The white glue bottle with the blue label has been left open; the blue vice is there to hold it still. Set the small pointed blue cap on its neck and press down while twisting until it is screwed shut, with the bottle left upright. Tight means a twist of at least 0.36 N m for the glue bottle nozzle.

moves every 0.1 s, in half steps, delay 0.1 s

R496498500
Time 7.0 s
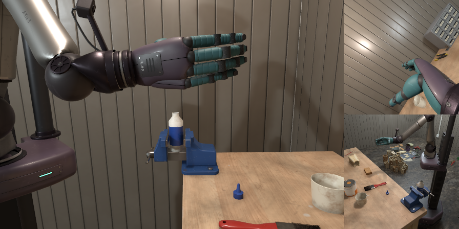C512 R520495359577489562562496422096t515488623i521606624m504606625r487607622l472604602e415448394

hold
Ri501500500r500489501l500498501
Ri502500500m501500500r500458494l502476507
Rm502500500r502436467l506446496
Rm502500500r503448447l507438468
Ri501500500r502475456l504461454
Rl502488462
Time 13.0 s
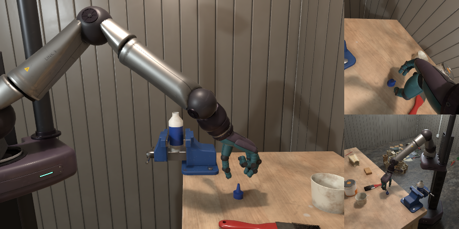C512 R547580410500600500597500524043t515518624i524576625m506576625r490540566l478539560e452477422

R498566500
R496556500
R496542500
R496528500
R498518500
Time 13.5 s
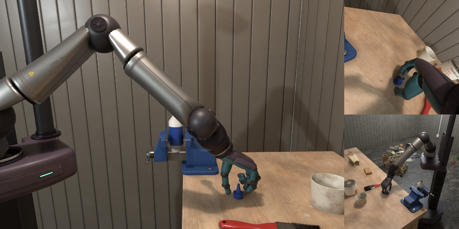C512 R547593410500600500597500524043t515518624i524576625m506576625r490540566l478539560e457482420

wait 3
R496500500
hold
hold
R496498500t500505500i500495500m500495500
R496496500
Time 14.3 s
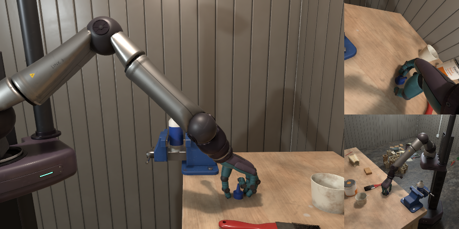C512 R547595410500600500597500524043t515518624i524576625m506576625r490540566l478539560e458484419

hold
R498496500t500504500i500495500m500495500
Rt500503500i500495500m500495500
R498496500t500503500
Rt500504500i500495500m500495500
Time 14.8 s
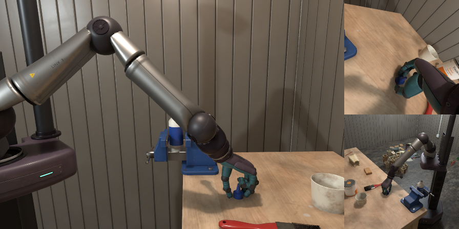C512 R547595410500600500597500524030t515524624i524568625m506569625r490540566l478539560e458483419

Rt500504500i500495500m500495500
Rt500504500i500495500m500495500
Rt499500500i500499500m501500500
Rt500506499i500498499m500498499r500500499l501500499
Rt501512497i499496498m500496498r500500497l501500497
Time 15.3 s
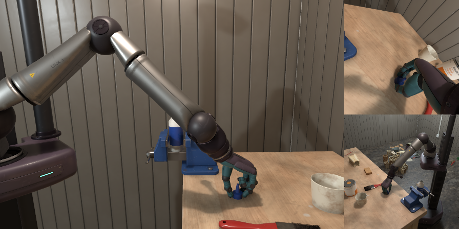C512 R547595410500600500597500524023t515525625i524563626m506564626r490540566l478539560e458483419

R498492500t502516496i499494498m499493497
R496486500500498500500t502514496r500500497
R496472500500492500500i499493498m500492497r500500497l501501497
R492456505500486500500
R489434511500474500500t501513497i499492498r500500497
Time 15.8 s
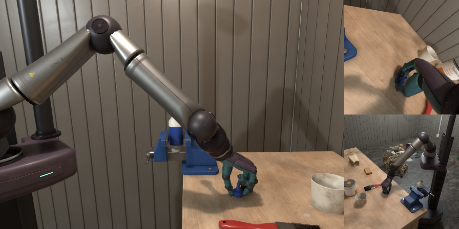C512 R547594410500600500597500524020t516528624i524563625m506564625r490540563l479539557e457483419

R482412520500460500500r500500497l500500498
R473390531500444500500
R464374542500430500500i499494498m500494498r500501497l500500498
R457362553500418500500
R450360559500408500500
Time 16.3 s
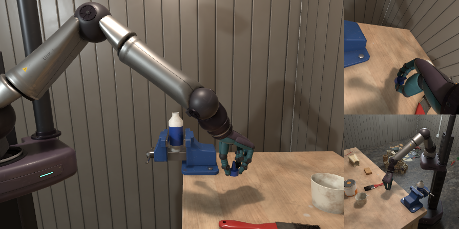C512 R544576414500600500586500551020t516527624i524563625m506563625r490540558l479540553e451474417

R444364566500402500500r500501499l500501499
R439374573500400502500
R436388577500398502500
R432400583500396502500r499501499l500501499
R429414588500394502500
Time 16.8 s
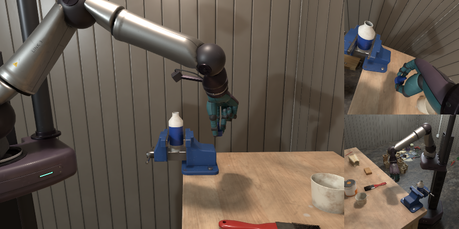C512 R534551428501600500539500592020t516528624i524563625m507564625r490541557l478541551e445467413

R427424590500392502500
R427436592500394502500
R429446592500396502500
R429460590500398502500
R431474588500400502500
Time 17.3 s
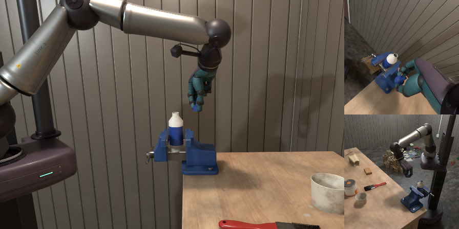C512 R522537443501600500475501597020t516528624i524563625m507564625r490542556l478542551e446468415

R432490585500404502500
R436498581500410502500
R443504570500422502500
R452506559500436500500
R464504542500452500500
